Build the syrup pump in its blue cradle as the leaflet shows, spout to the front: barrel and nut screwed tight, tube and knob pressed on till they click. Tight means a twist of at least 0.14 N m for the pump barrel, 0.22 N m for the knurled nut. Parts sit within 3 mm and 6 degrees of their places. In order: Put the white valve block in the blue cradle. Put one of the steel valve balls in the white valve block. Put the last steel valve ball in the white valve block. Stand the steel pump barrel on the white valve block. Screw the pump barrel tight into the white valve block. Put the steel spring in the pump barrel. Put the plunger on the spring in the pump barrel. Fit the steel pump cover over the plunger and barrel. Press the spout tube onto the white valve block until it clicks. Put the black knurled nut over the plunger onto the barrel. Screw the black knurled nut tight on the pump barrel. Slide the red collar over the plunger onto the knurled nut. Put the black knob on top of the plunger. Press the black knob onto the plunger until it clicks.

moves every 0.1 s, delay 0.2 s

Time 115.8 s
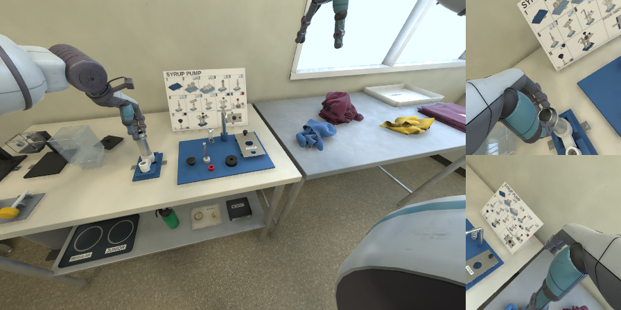C543 R569517407501600500447501585119t521486652i530630654m506630655e649515310 L407585375503599485521485403027t521468653i534419655m509422654e368506253

hold
L499498500501500500500t502482495i498511496m500508497
L500498500502500500500t503479495i498512496m499509497
L500498499503500500500t503477494i498514496m499510496
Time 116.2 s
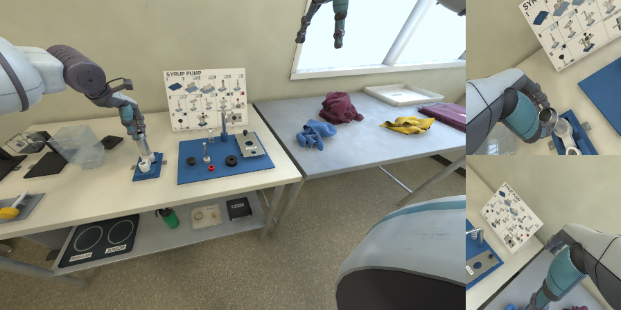C543 R569517407501600499447501585119t521486652i530630654m506630655e649515310 L407584375503599487521487403027t521468653i534419655m509422654e367506252

L501499497503500501500
L501500495504500501500t502480495i498512497m500508497
L501500494505500501500t502484496i498510497m500506498
L501501494505500501500
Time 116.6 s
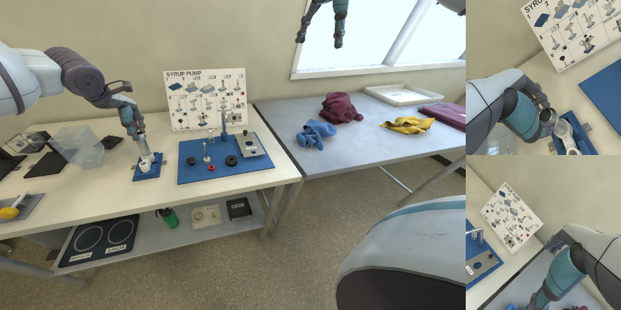C543 R569517407501600499447501585119t521486652i530630654m506630655e649515310 L407584375502600491521491403026t521467653i534420655m508422654e366506250

L501501494504500501500
L502502494504500501500e496498492
L501503495e497497493
L501503497502500500500
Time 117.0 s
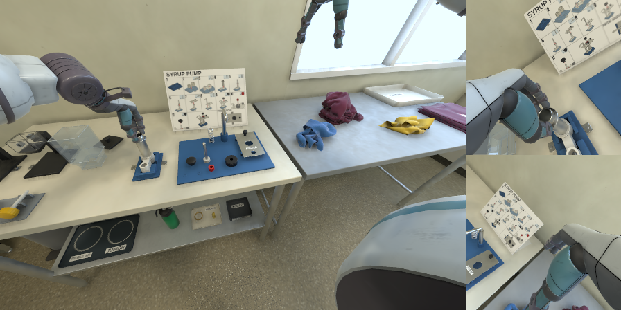C543 R569517407501600500447501585119t521486652i530630654m506630655e649515310 L407585372501600498521498402027t521468653i534419655m509422654e364506246

L501503499t502481495i498511497m500507497
Lt502479495i498512497m500508497
L500503500t502477494i498513496m500509497
hold
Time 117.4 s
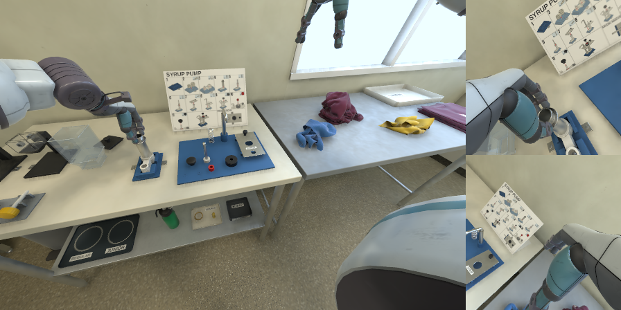C543 R569517407501600500447501585119t521486652i530630654m506630655e649515310 L407585371500600501521501402026t521468653i534420655m509422654e363505244

Lt503473492i498515495m500511496
L500503501500502500500t504465488i497519494m499514494
L500503501500505500500t504464487i497519493
L500502500499509500500
L500502500499513500500i497520493m500514494
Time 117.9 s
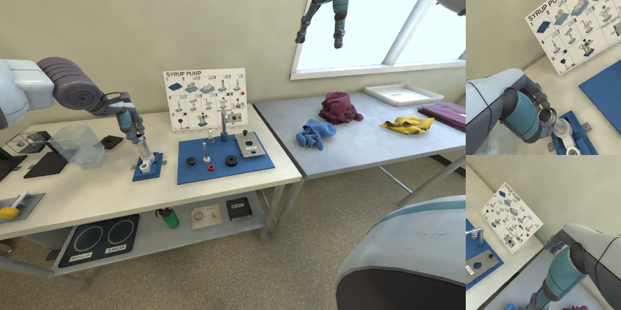C543 R569517407501600500447501585119t521486652i530630654m506630655e649515310 L407585371500600501519501402025t521467653i534420655m509423654e362505244

L501502501500515500500
L500502501500516500500e496508497
L501502501500517500500
L501502500500517500500
